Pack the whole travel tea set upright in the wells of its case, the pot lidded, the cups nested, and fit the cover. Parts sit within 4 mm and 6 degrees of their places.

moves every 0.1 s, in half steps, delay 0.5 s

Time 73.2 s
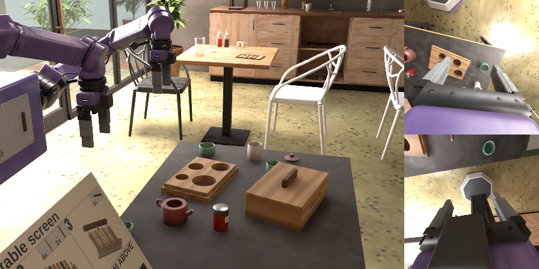C521 R436606522500600500480500402094e389531455 L471596611500600500520500598094e406574653

hold
B500500504
B499500515
B497500530
L498500504 B495500545
L495500505 B494500557
R497498504 B494500566
L498500502 B494500572
B493499574
R500500500 B493499573
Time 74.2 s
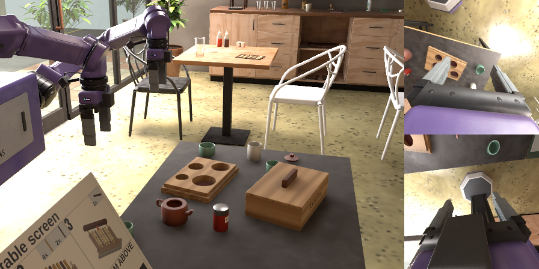C521 R436606527500600500486500401094e391531457 L466596618500600500514500599094e400574656

B494500568
L498498499 B494500561
B495500551
B496500538
L502498497 B498500522
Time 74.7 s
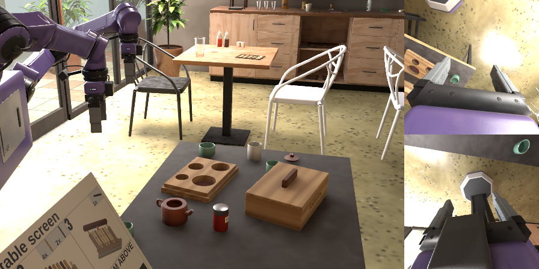C521 R431606550500600500511500401094e405531470 L436597646500600500489500599094e365574665

R502500497 L505500496 B501500508
B510500500
B522500496
B536500495
L509504504 B548500494
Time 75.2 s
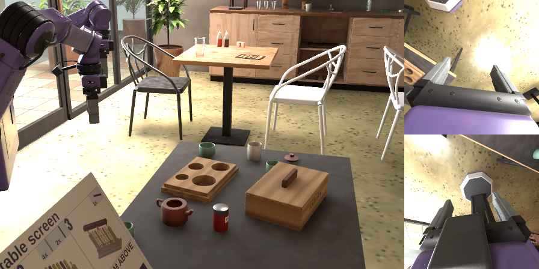C521 R423606566500600500530500404094e414531484 L410596661500600500470500596094e335574667

B557499494
B561499493
B562499494
B559500496
B552500496
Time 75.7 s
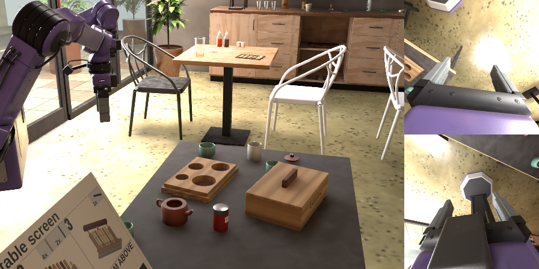C521 R433606568501600500530500404094e422531487 L421596664501600500470500596094e341574669

B543500496
B530500496
B516500498
B504500495
B498500485
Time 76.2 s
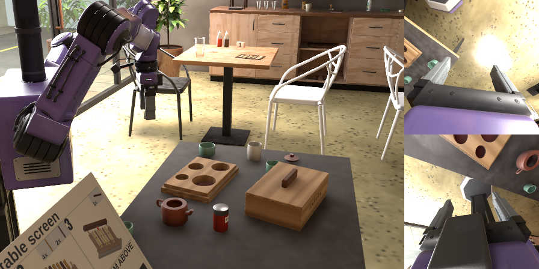C521 R465606576500600500527500404094e451531494 L455597672500600500472500596094e375574678

B496500471
R502500497 L504500498 B496500456
B495500443
L505500496 B494500434
L500498496 B494500428
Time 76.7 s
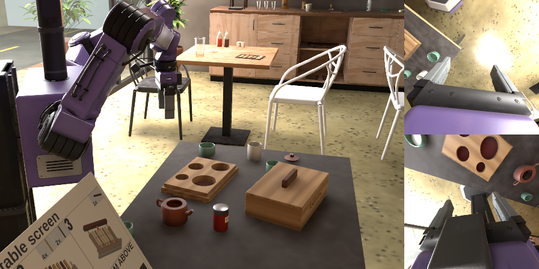C521 R476606577500600500526500403094e464531497 L467597673500600500474500597094e390574682

B494500426
R499500497 B493500426
B493500431
B494500437
B496500447
